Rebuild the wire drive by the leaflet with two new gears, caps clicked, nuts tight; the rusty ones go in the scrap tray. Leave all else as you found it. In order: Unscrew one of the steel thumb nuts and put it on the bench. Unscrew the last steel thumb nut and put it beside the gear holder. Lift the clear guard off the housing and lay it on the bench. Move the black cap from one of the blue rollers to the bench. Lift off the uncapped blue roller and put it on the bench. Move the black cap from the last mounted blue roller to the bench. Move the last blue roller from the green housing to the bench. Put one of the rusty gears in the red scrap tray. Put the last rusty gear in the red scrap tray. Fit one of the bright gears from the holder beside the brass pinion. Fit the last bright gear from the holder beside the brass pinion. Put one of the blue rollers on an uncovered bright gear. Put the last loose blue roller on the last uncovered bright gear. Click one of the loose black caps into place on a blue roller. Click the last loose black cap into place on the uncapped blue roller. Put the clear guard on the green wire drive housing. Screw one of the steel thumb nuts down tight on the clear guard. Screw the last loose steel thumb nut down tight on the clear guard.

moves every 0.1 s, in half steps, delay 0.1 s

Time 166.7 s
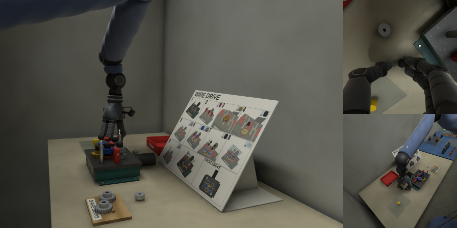C508 R446570523498600494464493407029t500471678i515522678m485523678e479436437

R499404485502496499500t500506499i500499500m500498500e488438456
R496400471504496500500t500506498i500496500m500495499e487434441
R497404452504496498500t500510496i500492498m500491497
R497418434502496499500t500499501i500501501m500501501
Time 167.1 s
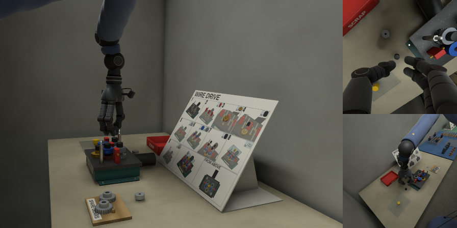C508 R446549517499600497466497406013t500482675i515517677m485517677e477422425

R497438418500494500500
R498460402501494502500m500505502
R497482395503496501500e505494386
R495502396502496499500i500501500e506506392
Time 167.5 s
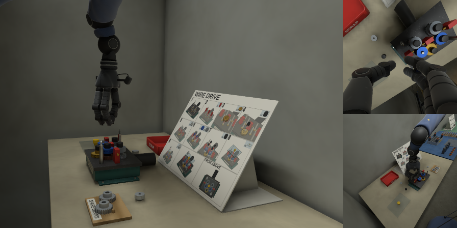C508 R445541498499600499470499405020t500478677i515520678m485520678e477417402

R495516414e508514417
R497526438500498500500e509524441
R497526468
R498518488
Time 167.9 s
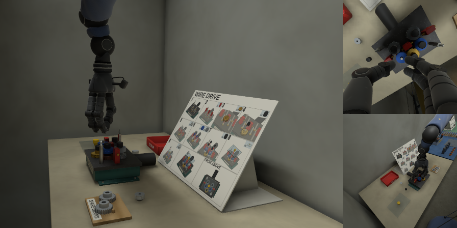C508 R445545484500600501472500404020t500478677i515521678m485520678e478420389

R497506499
hold
hold
R497498499500498500500
